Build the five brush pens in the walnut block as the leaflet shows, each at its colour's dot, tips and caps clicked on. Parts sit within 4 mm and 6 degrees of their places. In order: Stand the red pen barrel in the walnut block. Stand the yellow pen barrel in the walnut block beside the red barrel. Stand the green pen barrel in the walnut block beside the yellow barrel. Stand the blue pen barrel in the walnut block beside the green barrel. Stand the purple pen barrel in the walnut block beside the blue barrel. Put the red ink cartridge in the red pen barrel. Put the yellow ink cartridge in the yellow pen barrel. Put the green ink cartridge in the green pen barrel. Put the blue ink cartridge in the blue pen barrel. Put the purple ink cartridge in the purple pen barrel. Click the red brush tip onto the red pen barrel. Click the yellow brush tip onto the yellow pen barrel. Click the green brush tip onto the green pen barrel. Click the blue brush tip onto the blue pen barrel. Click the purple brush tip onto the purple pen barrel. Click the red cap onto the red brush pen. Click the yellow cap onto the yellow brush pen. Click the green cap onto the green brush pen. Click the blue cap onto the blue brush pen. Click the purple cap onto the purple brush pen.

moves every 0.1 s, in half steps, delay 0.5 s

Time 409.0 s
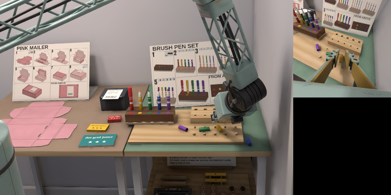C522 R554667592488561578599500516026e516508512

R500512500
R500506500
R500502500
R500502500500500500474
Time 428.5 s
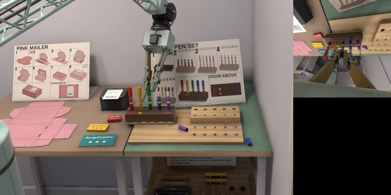C522 R488645637476579443592500461015e453519599

R498506499
R498502499503500500510
R498500499503500500507
hold
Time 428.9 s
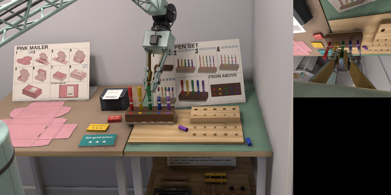C522 R488645637476578443592500461015e453520600

hold
hold
hold
hold
R502490504
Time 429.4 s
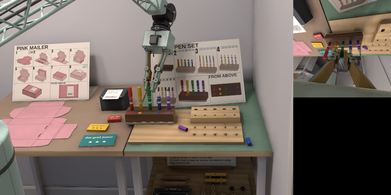C522 R488645637476579444592500461022e453518599

R506476508
R514452509501498498500
R522440502504498498503
R543442479508496496500
R566458451511492496500
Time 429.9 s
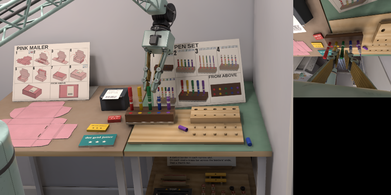C522 R488645637476579444592500461022e453518599

R590478426515492494500
R600492414516490493500
R606498406518490491500
R605500408518490491500
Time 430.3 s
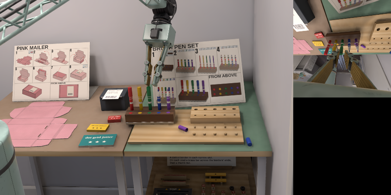C522 R491635638477581445593500462025e454510596

R606498406518488491500
R605498408519488490500
R605498408519488490500
R606496406519488490500
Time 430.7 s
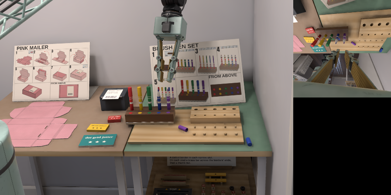C522 R509632622483586452595500468025e462494582

R606500406519488490500
R606500406519490490500
R604504409519490490500
R600512414516490490500
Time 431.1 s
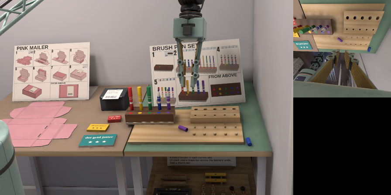C522 R528632606490592462597500474025e470485570

R584538427516488490500
R566572443517488488500
R549608457519490490500
R536622470519490490500
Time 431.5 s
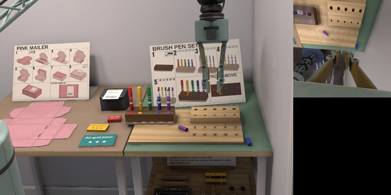C522 R550632586497596474598498481025e479477552

R529624477516490490500
R520610483513492490500
R512576489509496492500
R507548495508498494500
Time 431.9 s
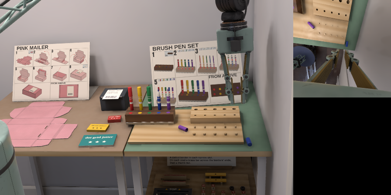C522 R569642570504599487599495489025e492480536

R502522501
R499510502
R499504502
hold
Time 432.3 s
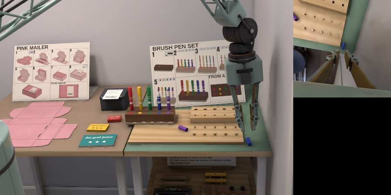C522 R574666565508600497599492494025e500492533

R500502500
hold
hold
hold
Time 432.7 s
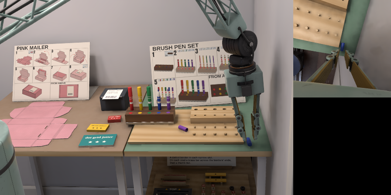C522 R575670565510599500599490495025e501493533

hold
R500506497
R501512496
R502524494500498500500
R504530495
R503528497
R503520500
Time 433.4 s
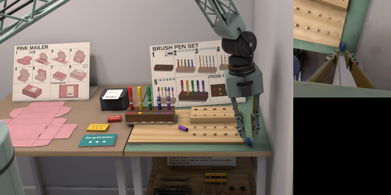C522 R575670565511599500599489495025e501493533

R502512501
R500510500
R500504500
hold
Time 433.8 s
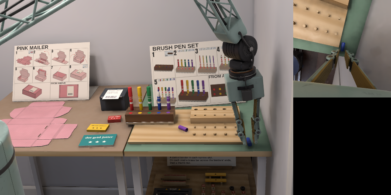C522 R575675564510599500599490496025e503497533

hold
R500500500500500500475
hold
hold
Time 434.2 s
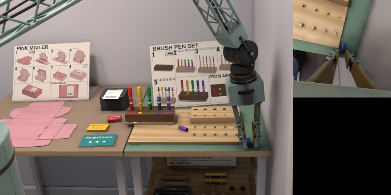C522 R575678564510599500599490495025e504499533

hold
hold
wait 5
R498490499
R496480502499502502500
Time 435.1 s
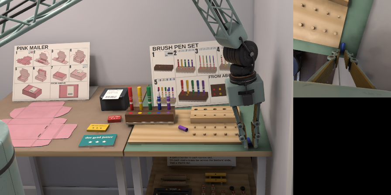C522 R575678564511599500599489495016e504499533

R486466507502510504500
R476460516505520509500
R466460526507532516500
R456466534511540522500
R451476540514546527500
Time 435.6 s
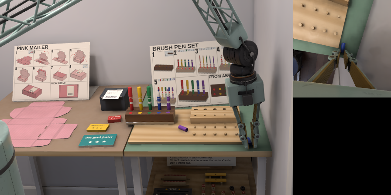C522 R575677564511599500599489495015e503498533

R448476540515546528500
R451474540517544530500
R451474540517544532500
R452474539519544534500
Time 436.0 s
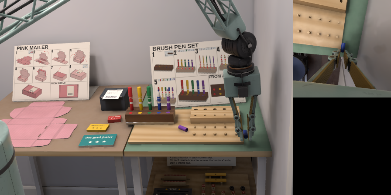C522 R571670566506600502598494482015e501492533

R452476539518544535500
R451476537519542537500
R452476536518542538500
R454476537518540538500
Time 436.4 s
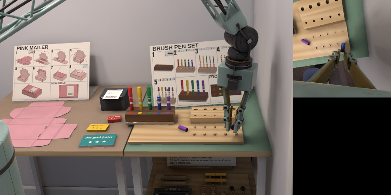C522 R560664575490599512585515449015e500490531

R454476537519540539500
R454476537519538539500
R455476535518538541500
R457474537517538542500
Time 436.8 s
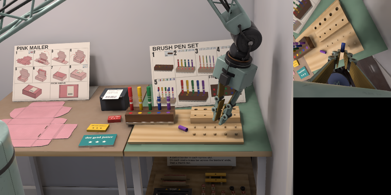C522 R551659582476594525563534430015e501490529

R457476537518536544500
R455476535518534544500
R456476534518534544500
R458476535517534545500
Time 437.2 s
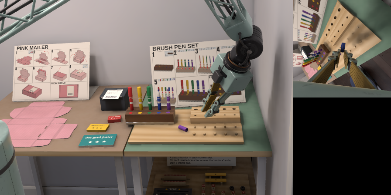C522 R540654591463581544527555421015e505492524

R458476535516534547500
R458478535516532547500
R456476534516530547500
R458476535516530547500
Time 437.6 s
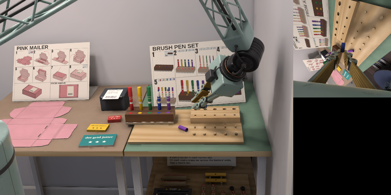C522 R532649597456567560494564424015e507495522

R457476537516530547500
R455476535514530548500
R455474535513528547500
R454474537513528547500
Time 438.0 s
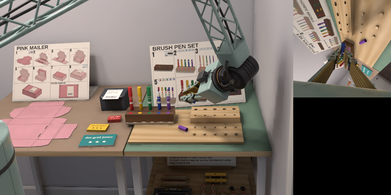C522 R523644604455548575457563435015e509500521

R454474540513528547500
R451474540513530547500
R451474540511528546500
R455482535510524542500
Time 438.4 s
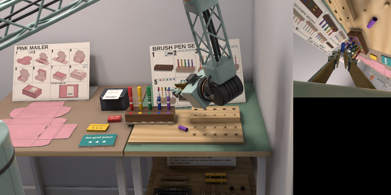C522 R514639612461527588427548452015e511505523

R463492529509520533500
R478502518508512522500
R490508510505506509500
R497510503
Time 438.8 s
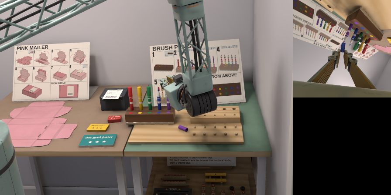C522 R503633621476509597405520475015e508509533

R499508502502500501500
hold
hold
hold
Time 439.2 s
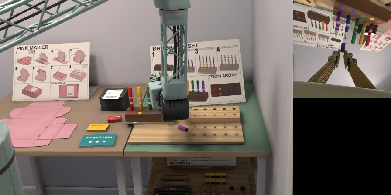C522 R497631626487502599401502487015e505512540

R500500500
hold
hold
hold
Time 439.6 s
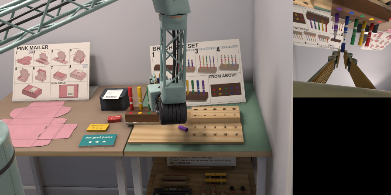C522 R496633626487500599401500487015e506515541

R500502500
R500504500503500500500
R500506500504500501500
R500508500
R498512499
R498514499
R500514500
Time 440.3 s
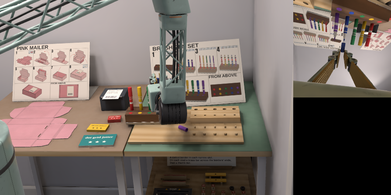C522 R496633626487500599401500487015e506516541

R500512500
R500510500
R500512500
R500512500
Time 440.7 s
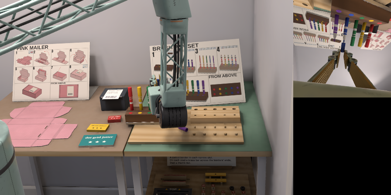C522 R496635626487498599401500487015e507519542

R500512500
R500512500
R500512500
R500512500
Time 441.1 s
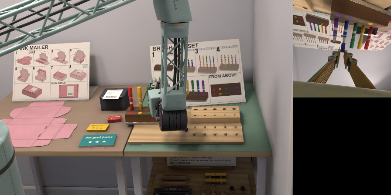C522 R496638626487498599401500487015e507521542

R500512500
R500512500
R500512500
R498512499
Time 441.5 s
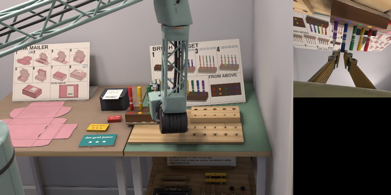C522 R496640626487498599401500487015e508524542

R498514499
hold
hold
R499506502
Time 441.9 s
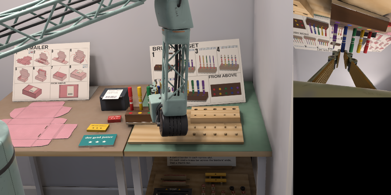C522 R496642626487497599401500487015e508526543

R499502502497500500510
R499502502497500500507
R500502500
hold
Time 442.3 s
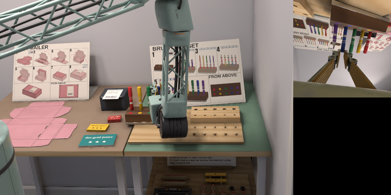C522 R496643626488496599401500488015e508528543

hold
hold
R502492491
R503484481498500499503
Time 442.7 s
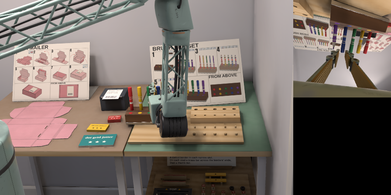C522 R496643626488497599401500488025e508527543

R506480471491498495500
R510484469484494492500
R516500472471490489500
R518516476459486484500
R519524480450484479500
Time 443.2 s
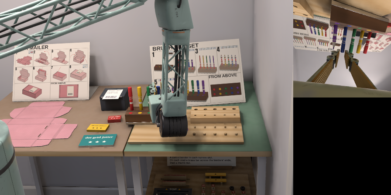C522 R496642625488498599401500488023e508526542

R522528479447484477500
R522530479444484477500
R522530479444486477500
R522528479444486477500
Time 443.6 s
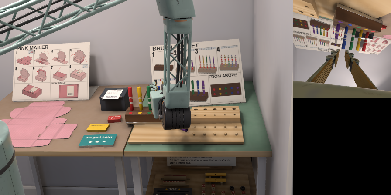C522 R498640619485509599401503485026e509515535

R522528479442486476500
R522530479442486476500
R521528481444488477500
R522524482448488478500
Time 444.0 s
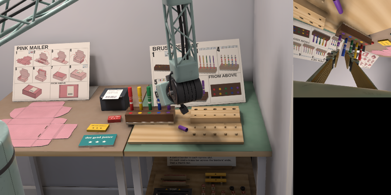C522 R503647615478546586405511470026e500490532

R520520485453490479500
R519518487457492480500
R516518490463492482500
R514516493467492483500
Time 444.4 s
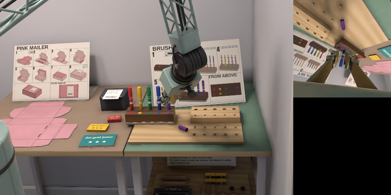C522 R507653610480575563411512457026e489477538

R512514492472494484500
R509514492473494485500
R509514492472494487500
R511516493472494487500
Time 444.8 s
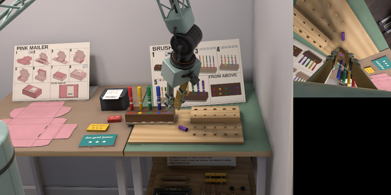C522 R511657607485590540415509448026e482473545

R509516492472492487500
R510516490472492487500
R510522490473494485500
R509524492477496486500
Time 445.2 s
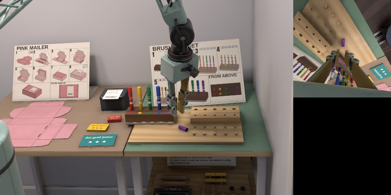C522 R514660605493598520419506441026e475474554

R507522495485498490500
R504514498
R501510498495500496500
R498506499
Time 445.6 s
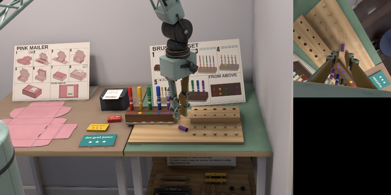C522 R516663603500600502423502436026e471477562

R497504500
hold
hold
R500500500
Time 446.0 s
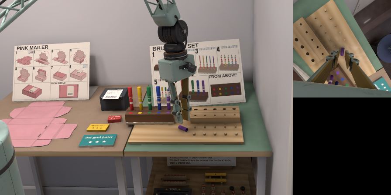C522 R518667602505600494424500436026e470481566

hold
hold
hold
R501506498
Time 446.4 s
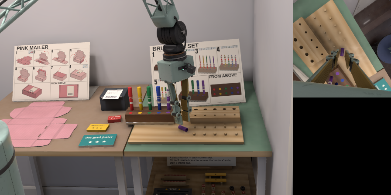C522 R518667602506600493424500435026e470481566

R500514497
R500526497
R498530499
R500528500
R500522500
R500512500
R500506500
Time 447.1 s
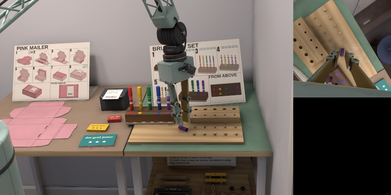C522 R518668602506600493424500435026e471482567

hold
R500502500
hold
R500500500500500500474
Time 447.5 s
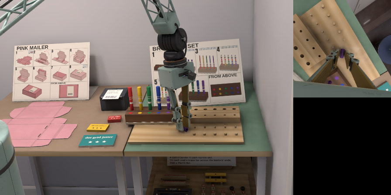C522 R518674602506600493424500435026e472487568

hold
hold
hold
hold
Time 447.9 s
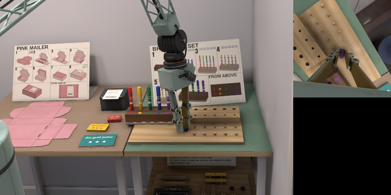C522 R518675602506600493424500435026e472487568

hold
R500490500
R500480500502500501500
R497466500503500505500
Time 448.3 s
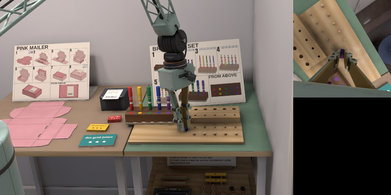C522 R518675602506600493424500435015e472487568

R496458502510500510500
R496458502514498517500
R497460503521498522500
R498464506525498526500
R498462509530500530500
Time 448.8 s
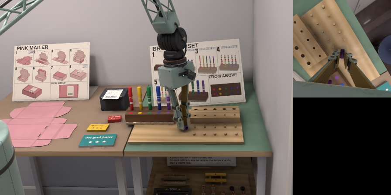C522 R518672602506600494424500435015e472485568

R497454510534500534500
R497450513539498538500
R497444516542498540500
R496442517545498540500
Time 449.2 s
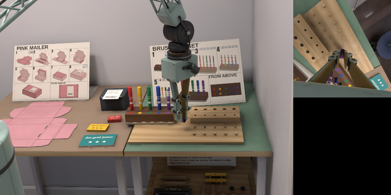C522 R517663603494600506424499434015e475478558

R497442519546500541500
R496442517548500542500
R496448520548498542500
R494454523546498541500
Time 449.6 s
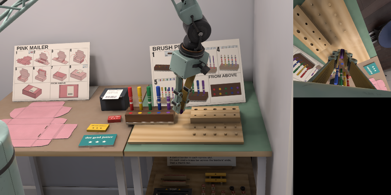C522 R515653605472592527426497433015e484477545

R489468535546498541500
R487482547546500541500
R484494554548500542500
R484498554546500541500
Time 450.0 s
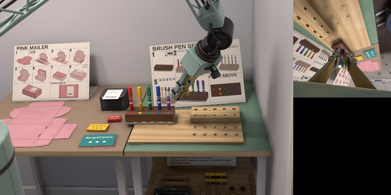C522 R514641609451571550427498432015e495484535

R485504547542502537500
R487510538534502531500
R491514524525504520500
R495516512514504511500
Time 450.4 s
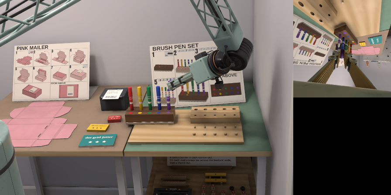C522 R512636616437545563429498430015e503498533

R499512502
R500508500503502503500
R498504499
R499504502500500500500
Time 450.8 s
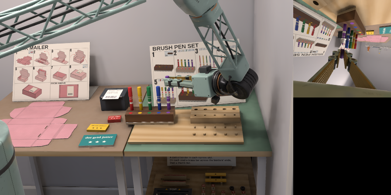C522 R509637625429515569430500429015e510524537

R500502500
hold
hold
hold
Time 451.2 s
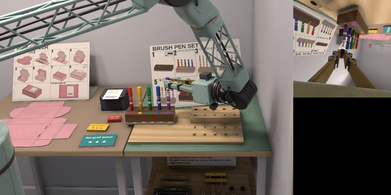C522 R509639626430509571429500430015e512532538

hold
R500500500502500501500
R500502500503500503500
R500506500505500504500
R500510500
R499512502
R499512502
